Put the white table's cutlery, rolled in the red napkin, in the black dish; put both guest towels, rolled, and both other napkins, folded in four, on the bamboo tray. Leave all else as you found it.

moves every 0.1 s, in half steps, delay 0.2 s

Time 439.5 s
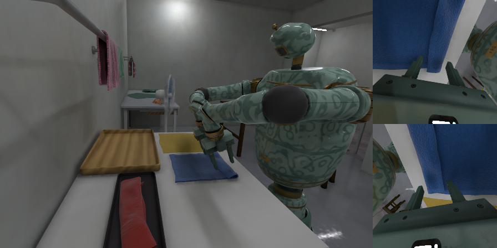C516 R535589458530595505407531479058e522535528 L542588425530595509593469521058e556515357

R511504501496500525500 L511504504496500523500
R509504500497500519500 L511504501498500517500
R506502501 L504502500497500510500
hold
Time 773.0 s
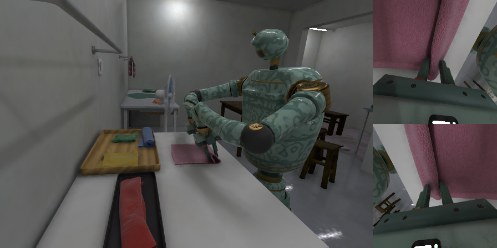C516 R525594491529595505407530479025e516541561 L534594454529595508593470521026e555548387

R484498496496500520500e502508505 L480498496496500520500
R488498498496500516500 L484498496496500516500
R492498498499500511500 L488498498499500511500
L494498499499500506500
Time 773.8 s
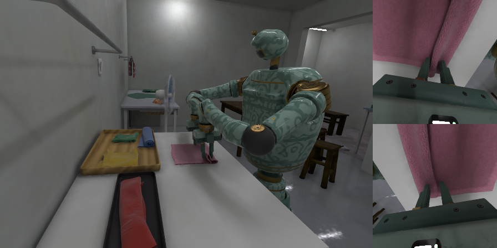C516 R521594490511599501403511478025e516542563 L528593452510599504597490522025e555548386

L498498499
L496496500501500498500
L496496500
L496496500499500497500
L494496499500500496500
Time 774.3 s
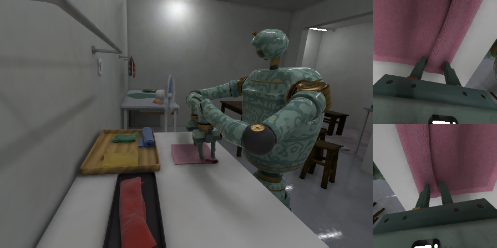C516 R521594490511599501403511478025e516542563 L527593452511599504597488522045e555548386

L496496498
L498496499
hold
hold
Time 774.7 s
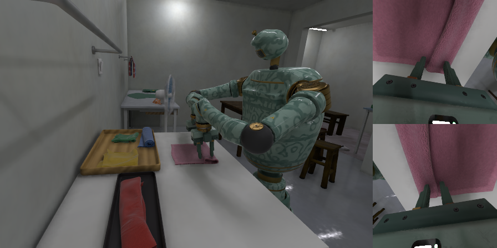C516 R521594490511599501403511478025e516542563 L526592452513599505597486522045e554547387

L500500500
hold
L500498500500500500537
L502496501
L502492501499500502500
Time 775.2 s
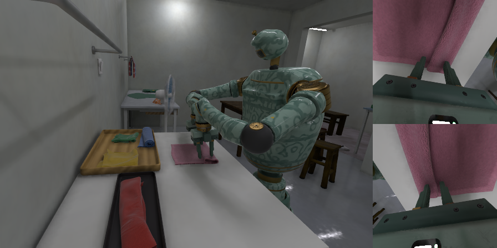C516 R521594490511599501403511478025e516542563 L526592452513599505597486522065e554547387

L503488499500500504500
L503486499500500504500
L504488500499500506500
L506490501499500506500
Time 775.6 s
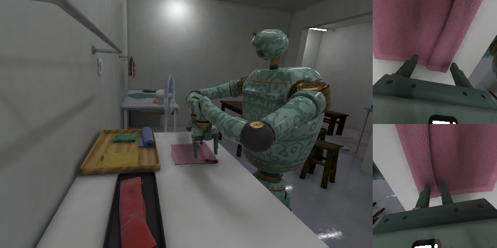C516 R521594490511599501403511478025e516542563 L526590452511599504597489522082e554545386

L510494503498500508500
L513500505498500508500
L512502502499500506500
L509500500500500504500
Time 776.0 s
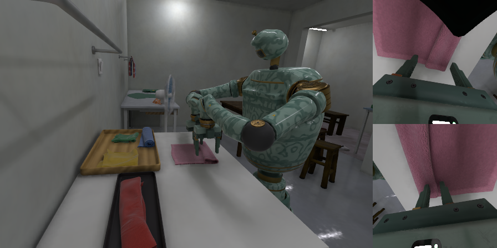C516 R521594490511599501403511478025e516542563 L528589452505600503597495522082e554545385

L504500500499500502500
L502500501
hold
hold
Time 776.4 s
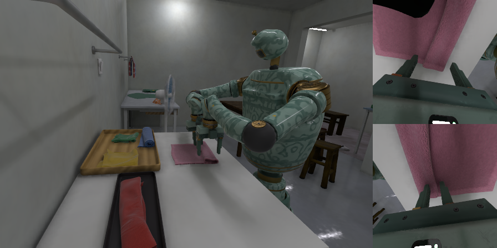C516 R521594490511599501403511478025e516542563 L529589453503600502597496522082e555545385

L502502501
L502508501499500502500
L502514501
L503516499501500503500
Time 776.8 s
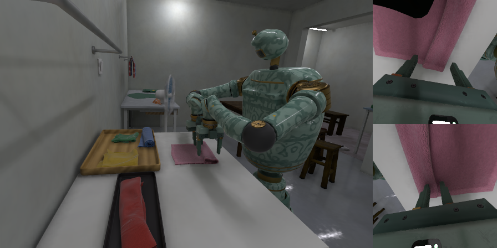C516 R521594490511599501403511478025e516542563 L529590453503600502597497522082e555545385

L503518499500500504500e511522501
L504518500e510522503
L504514502499500502500
L502510501499500502500
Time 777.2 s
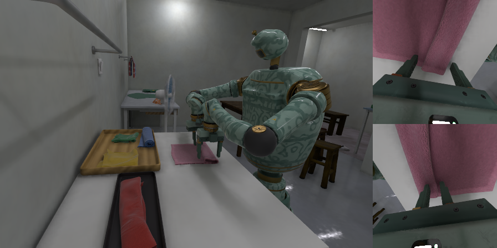C516 R521594490511599501403511478025e516542563 L529594453501600502597499522082e557550385

hold
hold
hold
R500496500499500502525 L502500501500500500493
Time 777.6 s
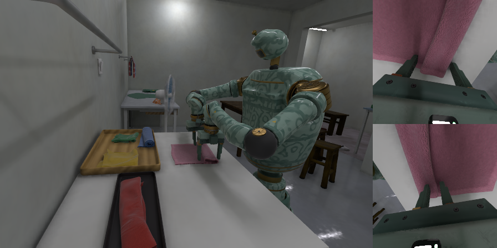C516 R521594490511599501403511478025e516542563 L530595453500600502597500522082e557551385

R502492501498500504500
R504488502498500504500 L504498500500500500493
R504486502500500504500 L506498501500500500493
R508488502499500506500 L506500501500500500493
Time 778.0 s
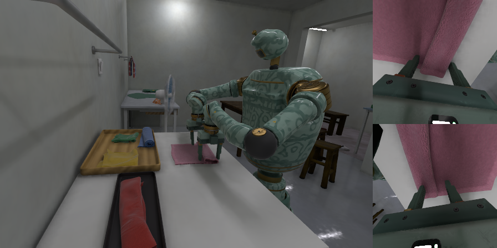C516 R521592491509600500403509478050e516541563 L530595453500600502597500522070e557551385

R511492501499500506500 L506500501500500500495
R514494503499500506500 L504498500500500500497
R514496503 L504498500500500500490
R512496502498500504500
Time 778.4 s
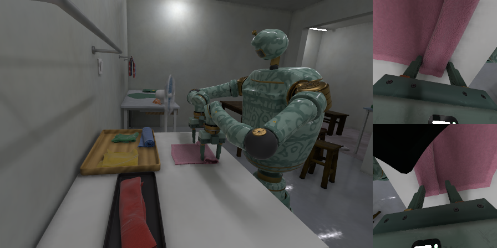C516 R523591491504600499403504478050e516539564 L531595453500600502597500522060e557550385

R509498500 L504500502500500500510
R504498500501500503500
hold
R502500501500500500500
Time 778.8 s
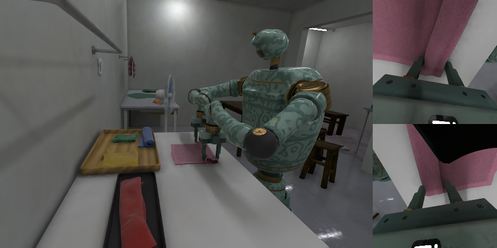C516 R525590491502600499402502478050e516539564 L532595453500600502597500522063e557550385

R502500501
hold
hold
R502502501499500502518
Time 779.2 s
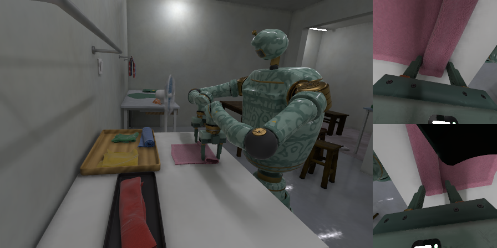C516 R525590491502600499402502478050e516539564 L532595453500600502597500522063e557551385

R502504501
R504508500
R504510500501500503500
R502512501
R500512500
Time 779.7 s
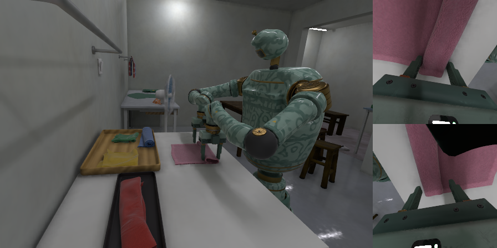C516 R525592492501600498402501478068e516540564 L532595453500600502597500522063e557551385

R500514500
R502512501
R502510501
R500506500
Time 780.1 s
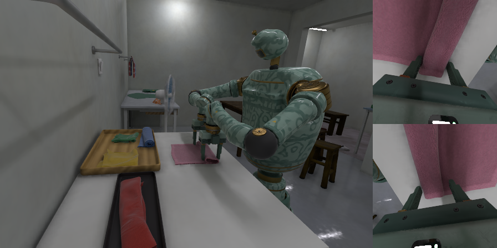C516 R525595492500600499402500478068e517542565 L531595453500600502597500522063e557551385

hold
hold
hold
R503500499500500500497 L501498498499500502497
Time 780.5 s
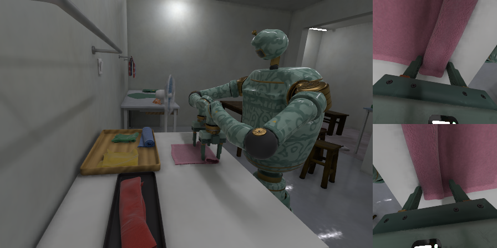C516 R525596492500600499402500478068e517543565 L531595453500600502597500522063e557550385

hold
R502500501500500500497 L502500501500500500497
R502498501
R502498501500500500497 L502500501500500500497
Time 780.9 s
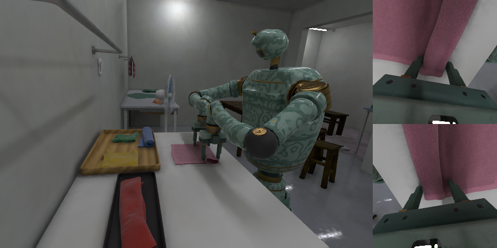C516 R526596492500600499402500478062e517543565 L532595453500600501597500522057e557550385

hold
R500500500500500500497 L500498500500500500497
L500498500
R500500500500500500497 L500500500500500500497
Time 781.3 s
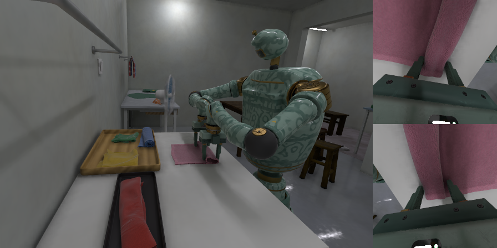C516 R526596492500600499402500478056e517543565 L532595453500600501597500522051e557550385

hold
R502498501500500500497 L503500499500500500497
L502498501
R500498500500500500497 L502498501500500500497
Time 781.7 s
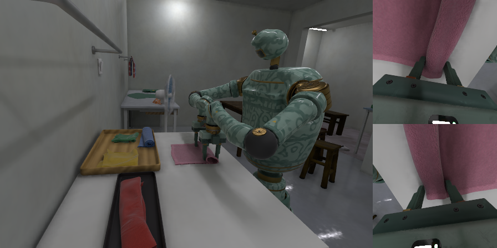C516 R526596492501600499402500478050e517543565 L532595453500600501597500522045e557550385

hold
R501500498500500500497
hold
R502500501499500502497
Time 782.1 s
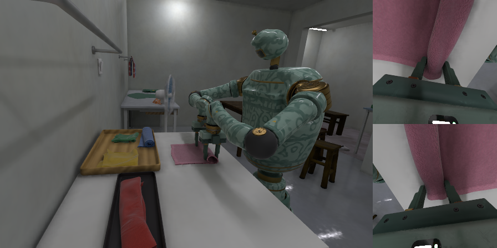C516 R526596492501600499402500478044e517543565 L532595453500600501597500522042e557550385

hold
R502498501500500500500
hold
hold
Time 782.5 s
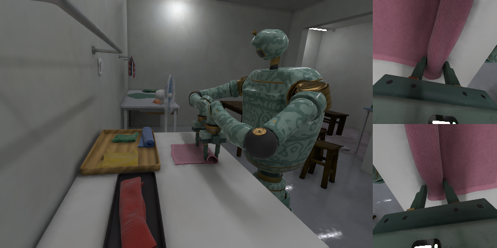C516 R526596492500600498402500478041e517543565 L532595453500600501597500522042e557550385

R502500501
R504500500 L504500500
hold
R504498500 L504500500
R504498502 L504498502
R505500503 L504498502
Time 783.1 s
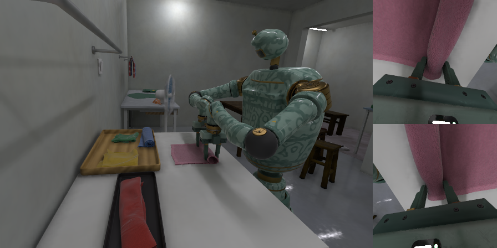C516 R526596492500600498402500478041e517543565 L532595453500600501597500522042e557550385

L504498500
R504500500 L504500500
R504498500 L504500500
R504498500
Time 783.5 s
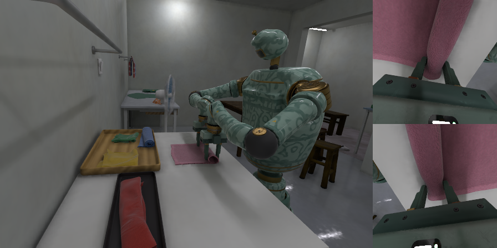C516 R527596492500600498402500478041e517543565 L533595453500600501597500522042e557550385

L504498502
R502500501
R502500501
hold
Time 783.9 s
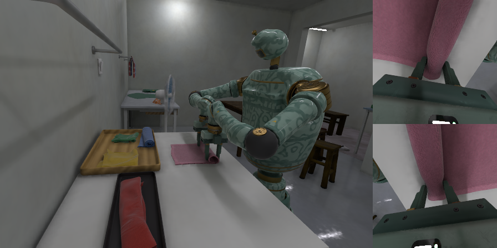C516 R528596492500600498402500478041e517543565 L534595454500600501597500522042e557550385

hold
R502498501500500500497 L500500500500500500497
L502500501
R500500500500500500497 L503500499500500500497
hold
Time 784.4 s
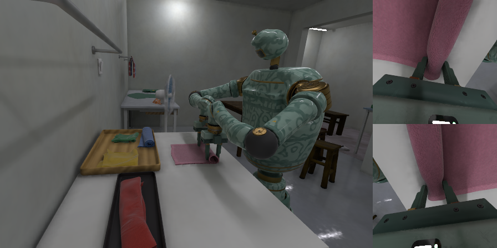C516 R528596492500600498402500478038e517543565 L534595454500600501597500522039e557550385

R503500499500500500497
hold
R500498500
R500498500
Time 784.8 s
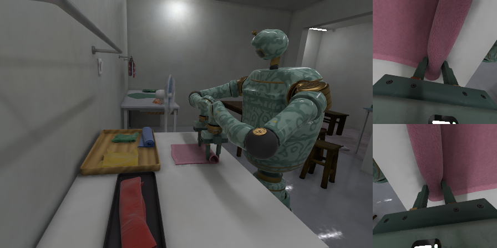C516 R528596492500600498402500478033e517543565 L534595454500600501597500522036e557550385

L502498501
hold
R502498501
hold
L502498501
R503500499 L504498502
hold
R502498501
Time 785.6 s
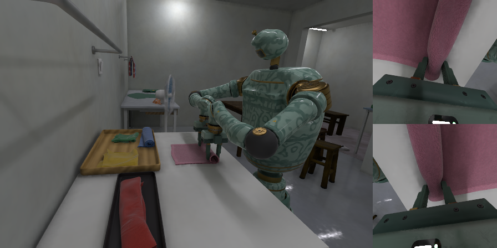C516 R528596492500600498402500478033e517543565 L534595454500600501597500522036e557550385

R502498501
hold
L503500499
hold
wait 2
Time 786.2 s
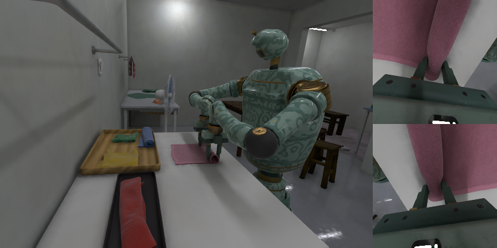C516 R528596492500600498402500478033e517543565 L534595454500600501597500522036e557550385

R497498501501500498523 L497498501501500498520
R496498500500500496500 L494498499502500496500
R492498498501500494500 L491496500503500495500
R489496499501500494500 L489494499501500494500
R488494498501500494500 L488494498501500494500
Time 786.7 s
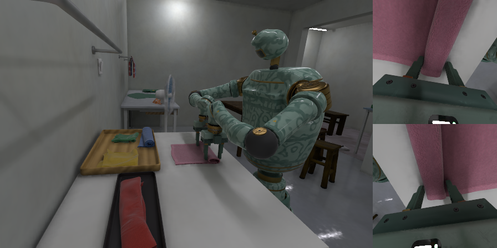C516 R527596492502600499402502478056e517543565 L533595454502600502597498522056e557550385

R487494500502500492500 L488494498502500492500
R486496497 L488494498501500494500
R486496497499500497500 L488494498
R488494498501500498500 L488494498
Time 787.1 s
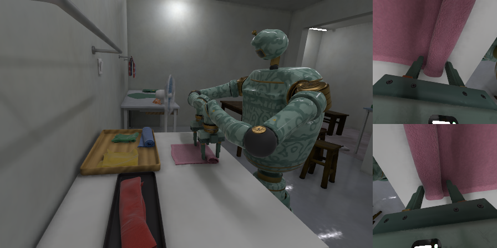C516 R524594492508600500403508478056e516541564 L531594453507600504597492522056e556548385

R488494498 L486494497
R486494497500500500500e502504496 L486494497
R486496497e501506498 L486496497500500500500
R486498497 L486498497
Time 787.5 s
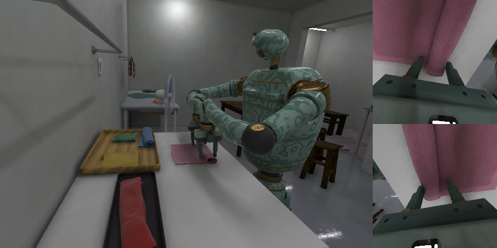C516 R521594491509600501403509478056e516541563 L528593452508600504597492522056e555547386

R486498497 L486498497
R488498498 L489498496
R492498498 L492498498
hold
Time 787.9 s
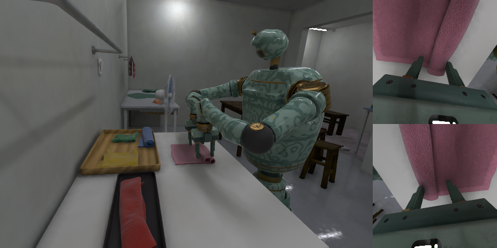C516 R518593490509600500403509478056e516541563 L524592452508600504597491522056e554547387

hold
hold
R497500501 L498500499
R493500501 L492500498
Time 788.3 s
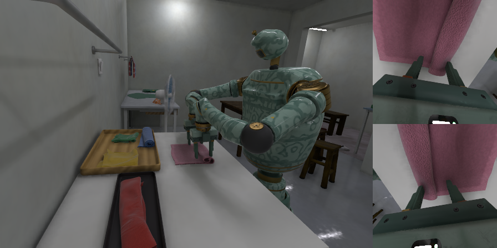C516 R517593490509600500403509478056e516541562 L523592452508600504597491522056e554547387

R489498499 L488498498e499506506
R486498497 L486498497
R484498496499500502500 L486498497
R485498499 L485498499499500502500
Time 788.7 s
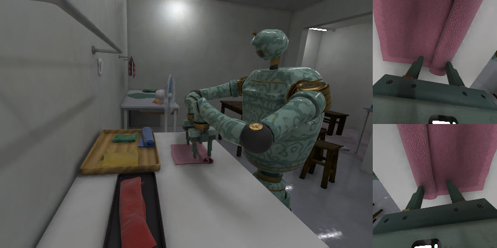C516 R515593490509600500403509478056e516541562 L521592451508600504597491522056e554548387

R485498499 L485498499
R485498499501500503500 L485498499
R486498497 L486498497
R486500497 L486500497
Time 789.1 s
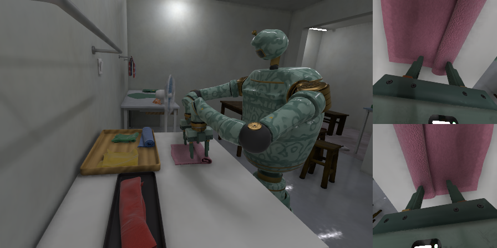C516 R511593489508600500403508478056e515541561 L518592451508600503597492522056e553547389

R488500498 L488500498501500503500
R491498500 L491498500
R496498500 L496498500
hold
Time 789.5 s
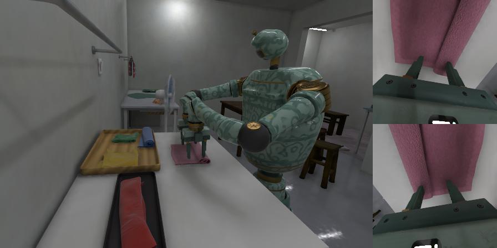C516 R508593488507600500403507478056e515541560 L515592450506600504597493522056e553547389

hold
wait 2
R502492501499500502514 L504494502499500502514
R505486503 L505488503
R511484504498500504500 L510482503499500502500
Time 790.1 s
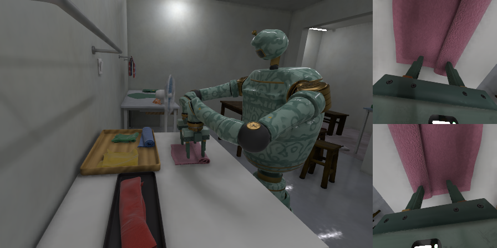C516 R508593488507600500403507478056e515540560 L514592450506600503597493522056e553547389

R516484504500500504500 L514484503498500504500
R522488505500500504500 L520488504500500504500
R527492505 L525492504500500504500
R527498505498500504500 L525500504498500504500
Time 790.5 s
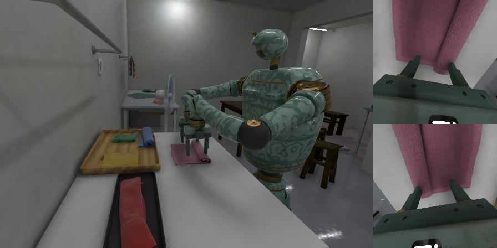C516 R511589489504600499403504478070e515538562 L517589451504600502597496522070e553545388

R522504505498500504500 L522506505498500504500
R516514504500500504500 L516512504500500504500
R511520501 L510518503
R506522501 L506522501e509524505
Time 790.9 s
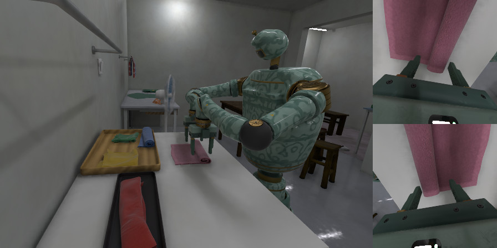C516 R516590490502600498403501478070e516539564 L522589452501600502598499522070e554546387

R502522501 L502522501
R500518500 L500518500
R502512501 L500512500
R502506501e504512500 L503506499
